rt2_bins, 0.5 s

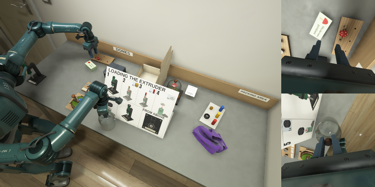R 543 -42 156, -2 1 -100, 0 -100 -1, 20. L 463 492 113, 0 -1 -100, 57 82 -1, 41. Base. Camera 658 -515 939, 9 59 -80, 99 -14 0

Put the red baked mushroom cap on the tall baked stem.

0 128 128 128 128 128 128 255 139 172 99 128 128 128 162 128 128 128
